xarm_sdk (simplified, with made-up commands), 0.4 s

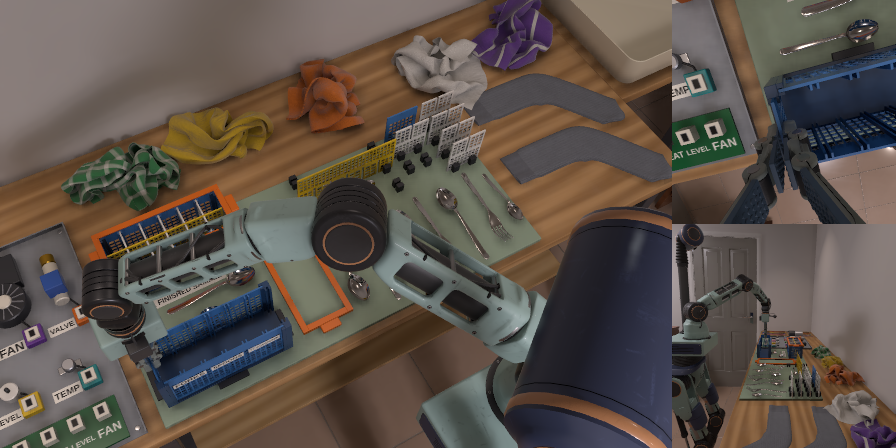R 403 507 973, 1 0 -100, -1 -100 0, 2. Base. Camera -107 456 2134, 44 -27 -86, -49 -87 2
arm.set_servo_cartesian([402.6, 506.8, 973.2, 179.8, -0.5, -0.3])
arm.set_gripper_position(9)
base.move(0.0, 0.0, 0.0)

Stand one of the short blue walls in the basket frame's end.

arm.set_servo_cartesian([402.6, 507.1, 950.7, 179.8, -0.6, -0.3])
arm.set_gripper_position(0)
base.move(0.0, -0.1, 0.0)
